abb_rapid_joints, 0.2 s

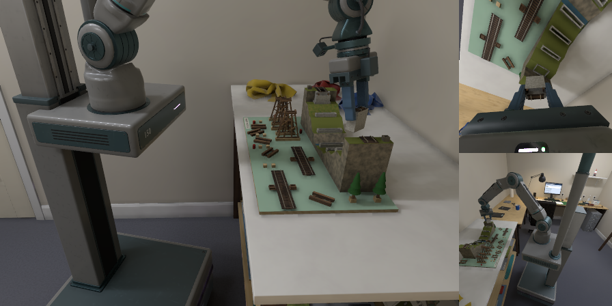R joints 6 37 9 91 -23 42 53, 665 -39 188, 21 -17 -96, 61 79 0, 39. Torso joints 555. Base. Camera 548 -745 440, -21 86 -47, 97 23 0
MoveAbsJ [6.4,37.1,8.9,90.9,-22.6,42.1,53.3], vmax, fine, tool0;
g_MoveTo 39.2;
Set_torso [555.1];
Set_base [0.0,0.0,0.0];

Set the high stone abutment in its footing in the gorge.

MoveAbsJ [-0.6,40.4,2.2,84.4,-20.4,48.7,72.0], vmax, fine, tool0;
g_MoveTo 31.3;
